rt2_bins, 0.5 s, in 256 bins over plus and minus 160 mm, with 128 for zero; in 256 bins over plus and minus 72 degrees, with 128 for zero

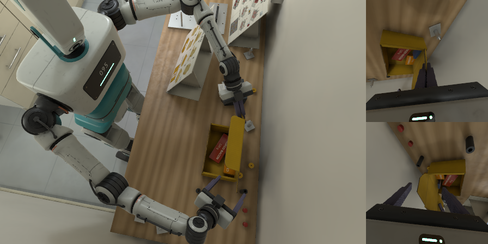R 708 -189 970, 32 64 -69, -94 29 -17, 102. L 677 108 947, 52 -47 -72, 76 63 14, 2. Base. Camera 573 -269 1815, -16 30 -94, 93 37 -4

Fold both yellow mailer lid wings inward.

0 140 158 109 129 128 126 52 128 128 128 128 128 128 253 128 128 128
